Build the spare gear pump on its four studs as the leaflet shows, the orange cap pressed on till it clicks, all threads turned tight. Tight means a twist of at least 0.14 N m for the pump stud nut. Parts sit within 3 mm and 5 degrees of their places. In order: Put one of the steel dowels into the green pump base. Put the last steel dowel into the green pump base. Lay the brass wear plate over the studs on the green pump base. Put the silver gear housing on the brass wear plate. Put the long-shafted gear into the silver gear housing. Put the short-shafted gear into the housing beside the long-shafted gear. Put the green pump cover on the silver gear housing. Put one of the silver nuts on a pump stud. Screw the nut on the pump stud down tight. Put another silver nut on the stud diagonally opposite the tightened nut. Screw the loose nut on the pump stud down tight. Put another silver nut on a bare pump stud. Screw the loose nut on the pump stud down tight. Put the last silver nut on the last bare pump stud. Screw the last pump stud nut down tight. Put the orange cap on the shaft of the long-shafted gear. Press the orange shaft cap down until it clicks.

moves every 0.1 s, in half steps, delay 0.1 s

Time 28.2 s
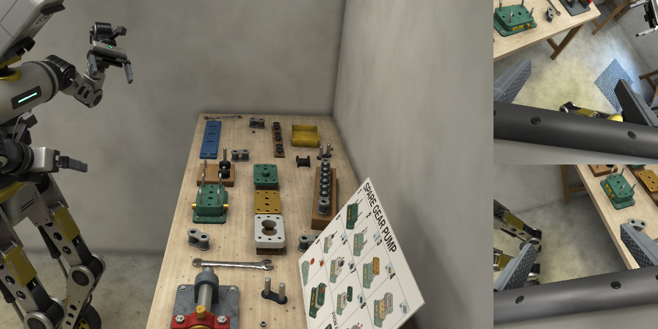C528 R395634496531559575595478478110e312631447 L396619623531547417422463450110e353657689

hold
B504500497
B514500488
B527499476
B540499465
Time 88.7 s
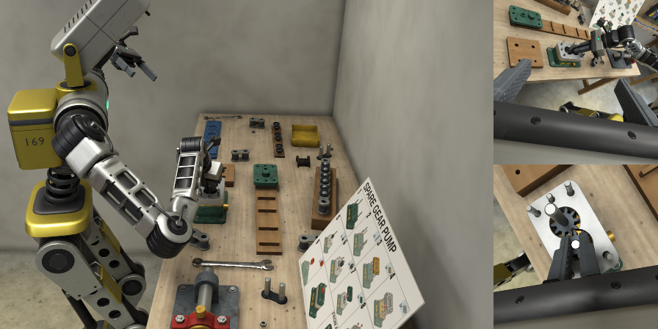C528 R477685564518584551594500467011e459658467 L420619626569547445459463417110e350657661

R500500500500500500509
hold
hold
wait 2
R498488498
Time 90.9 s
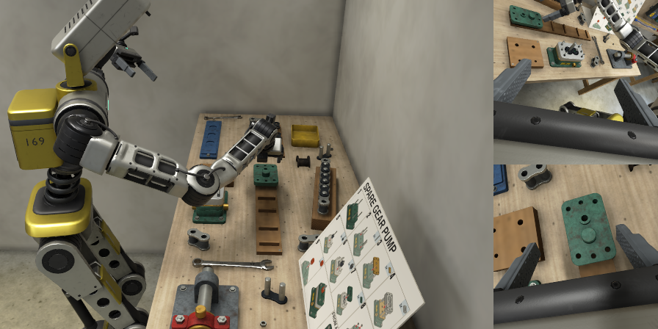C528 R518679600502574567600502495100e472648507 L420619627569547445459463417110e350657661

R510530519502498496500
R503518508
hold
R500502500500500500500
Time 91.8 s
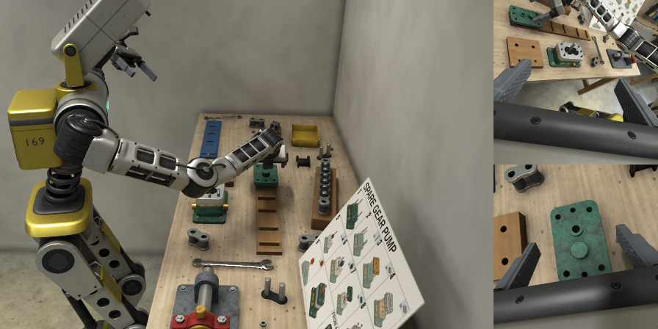C528 R521687606501573569600500498100e471649515 L420619626569547445459463417110e350657661

R501536514
R501528510
R501518508
R500510504
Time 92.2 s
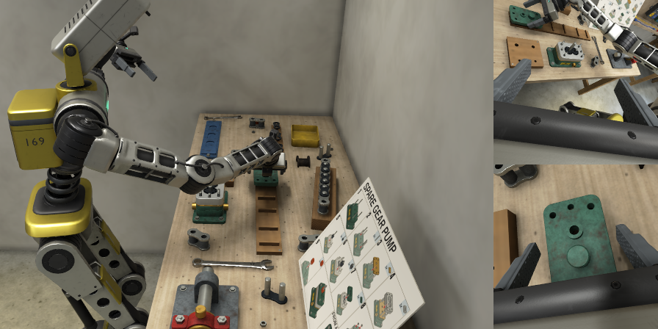C528 R521695609501573569600500498100e469649521 L420619626569547445459463417110e350657661

R500504500500500500460
R500500500500500500460
R500500500500502500460
R500498500500500500490
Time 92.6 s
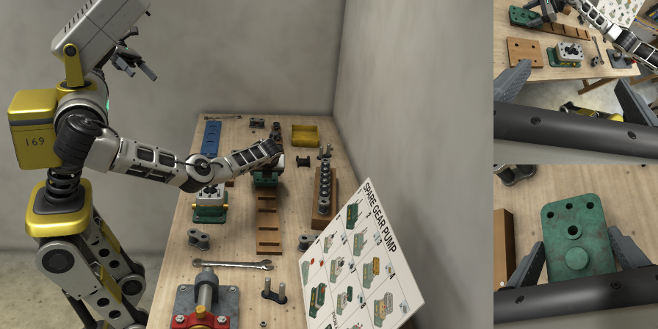C528 R521697609501573569600500498081e468649522 L420619626569547445459463417110e350657661

R500498500500500500490
R500498500500500500490
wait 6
R500498502
hold
hold
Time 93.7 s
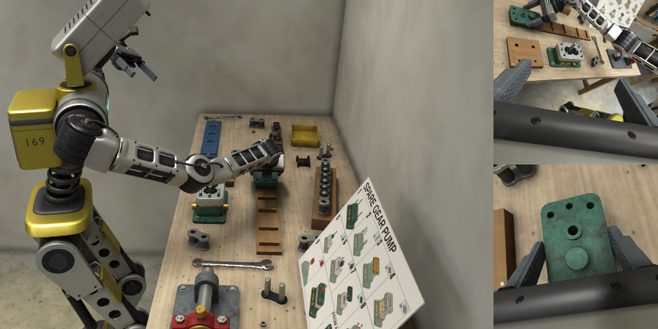C528 R521697609501573569600500498081e468649521 L420619626569547445459463417110e350657661

R500484500
R500468500
R496448498
R489438491
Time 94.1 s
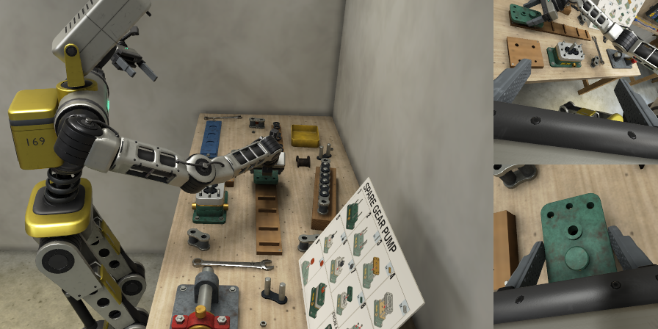C528 R521693609501573568600500498081e469649521 L421619627569547445459463417110e350657661

R474426476
R459422460e508514428
R446424449e503516420
R437432442e501512418
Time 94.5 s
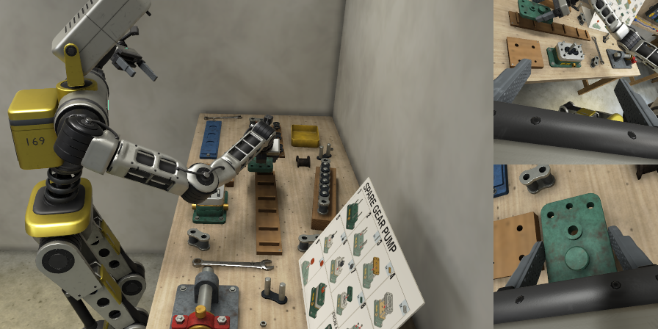C528 R514679603502573568600500497081e471650509 L421619627569547445459463417110e350657661

R431436438e499508418
R427444435e495506419
R427450435e491504423
R426456433e485502424
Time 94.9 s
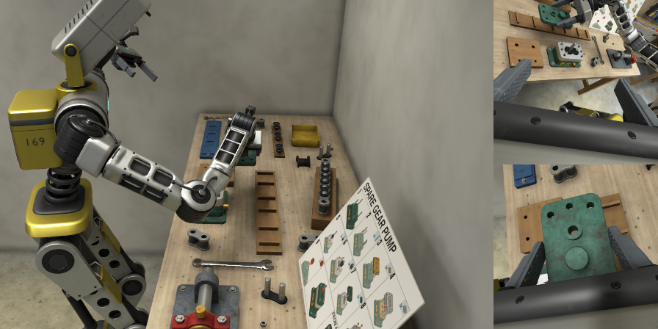C528 R499667589502573568600500497081e471652492 L421619627569547445459463417110e350657661

R424464431e479504422
R424474431e475504423
R431494438e470508431
R444510449e467510441
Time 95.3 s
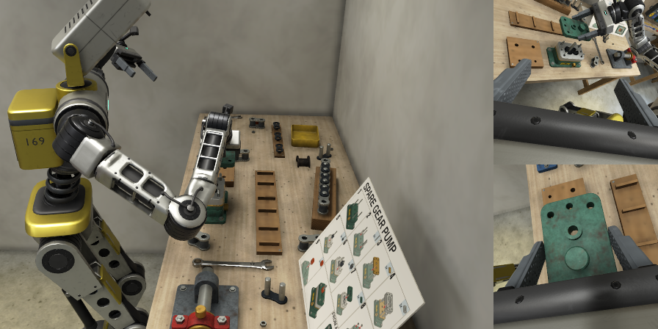C528 R483662575502573568600500498081e467652476 L421619626569547445459463417110e350657661

R465522469e472514457
R485522487e482510476
R496514496e491506489
Re496502496
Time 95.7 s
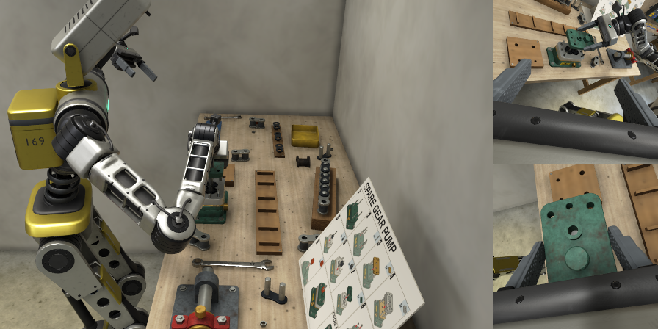C528 R476667569502573568600500498081e461655467 L421619626569547445459463417110e350657661

hold
R500494500502500500500
hold
R500498500
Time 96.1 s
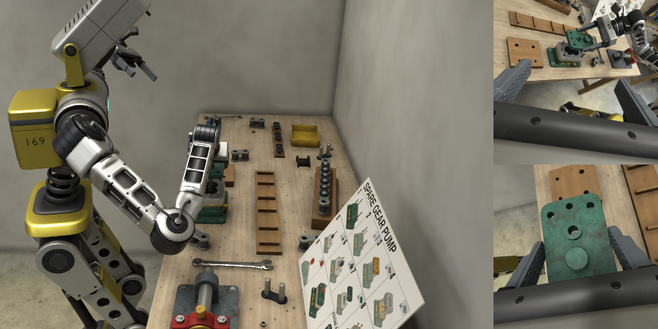C528 R476668569501573569600500498081e461655466 L421619627569547445459463417110e350657661

R500502500502500500500
R498506500
R498506498
R500504498
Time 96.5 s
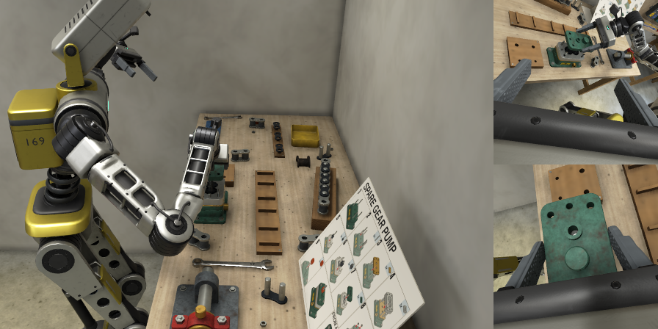C528 R476669569501572569600500498081e460656466 L421619627569547445459463417110e350657661

R500504498
R498506500
R498506498
R500504500
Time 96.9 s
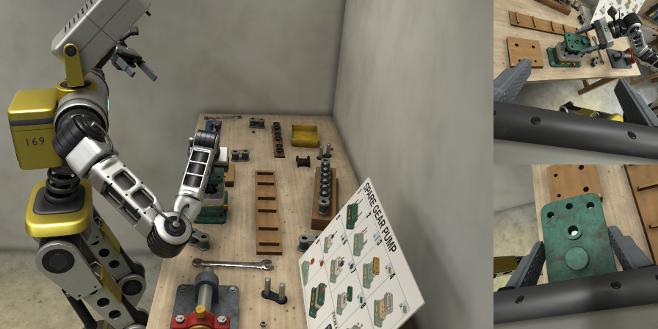C528 R476672569501573569600500498081e459657466 L421619626569547445459463417110e350657661

R500504500
R498506500
R498506498
R500504498
